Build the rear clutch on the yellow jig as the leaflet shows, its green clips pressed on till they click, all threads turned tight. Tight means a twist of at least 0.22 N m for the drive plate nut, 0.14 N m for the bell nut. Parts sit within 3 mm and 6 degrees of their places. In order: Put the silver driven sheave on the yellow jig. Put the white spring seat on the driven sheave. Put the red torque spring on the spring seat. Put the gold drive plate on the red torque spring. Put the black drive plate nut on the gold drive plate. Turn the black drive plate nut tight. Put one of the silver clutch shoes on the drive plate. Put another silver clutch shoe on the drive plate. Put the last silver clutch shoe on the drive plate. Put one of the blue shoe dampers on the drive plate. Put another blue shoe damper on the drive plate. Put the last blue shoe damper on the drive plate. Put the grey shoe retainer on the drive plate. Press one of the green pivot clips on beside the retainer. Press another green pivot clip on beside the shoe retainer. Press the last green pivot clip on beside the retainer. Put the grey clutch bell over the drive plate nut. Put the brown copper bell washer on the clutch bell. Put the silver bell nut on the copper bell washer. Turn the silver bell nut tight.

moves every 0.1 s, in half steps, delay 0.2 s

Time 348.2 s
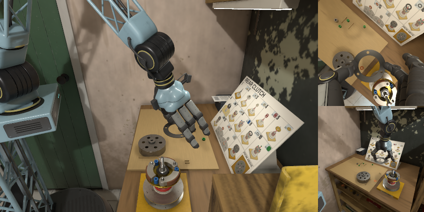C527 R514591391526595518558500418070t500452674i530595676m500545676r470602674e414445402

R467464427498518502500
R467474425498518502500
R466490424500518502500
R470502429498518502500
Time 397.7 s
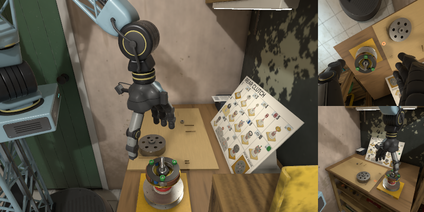C527 R491587377502600502555497584142t500415676i530581678m500580678r470581678e403442393

R499548603500520500500t500516504i500493502m500492502r500491502
R500558598500520500500t500501500i500500499m500500499r500500499
R501566594500520500500t500508502i500495501m500496501r500496501
R499570588500520502500t500494498i500503499m500504499r500504499
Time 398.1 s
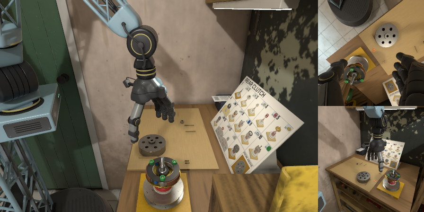C527 R491595398501600501566499575129t500424678i530576679m500576679r470576679e409443400

R499574584500520502500
R499574578500520500500t500495498
R498572566500518500500
R499562549500514500500t500499499
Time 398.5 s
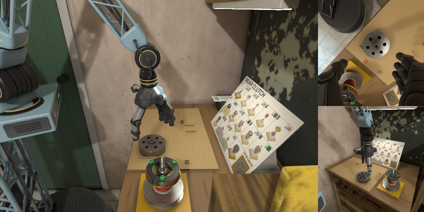C527 R490610415500600500576500565137t500419677i530579678m500579678r470579679e421448406

R499554533500510500500
R500540516500506500500
R500528508500504500500
R500514500
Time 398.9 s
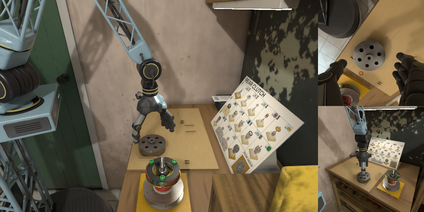C527 R490622423499600500581501558137t500419676i530579678m500579678r470579678e431453411

hold
hold
hold
hold
R495510497
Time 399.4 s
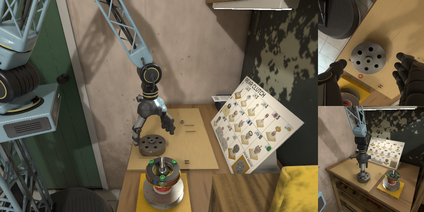C527 R490623423500600500582500557138t500418676i530579678m500579678r470579678e433454411

R490520494
R490528494
R495528497
R498530498
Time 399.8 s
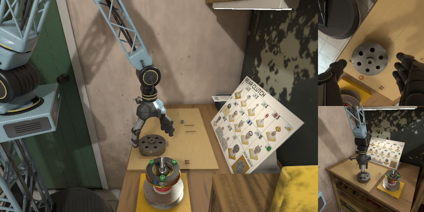C527 R489627422500600500582500558138t500418676i530579678m500579678r470579678e435455411

R500530498
R502524500
R500518500
R500510500
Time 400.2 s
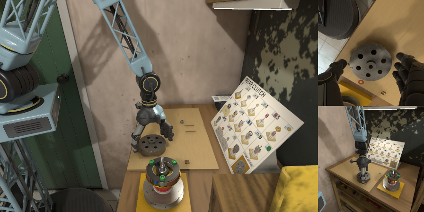C527 R489633422499600500582501557138t500418676i530579678m500579678r470579678e439459412

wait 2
Rt500502500i500499500m500499500r500499500
Rt500506500i500495500m500495500r500496500
Rt500509500i500492500m500492500r500492500
Rt500510500i500490500m500490500r500490500
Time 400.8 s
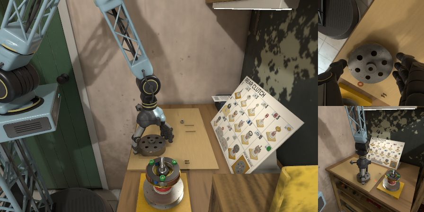C527 R489634422500600500582500558134t500421676i530577678m500577678r470578678e440459412

Rt500508500i500490500m500489500r500490500
Rt500506500i500489500m500489500r500489500
Rt500498501i500501500m500499500r500501500
Rt500506502i500500501m500496501r500500501
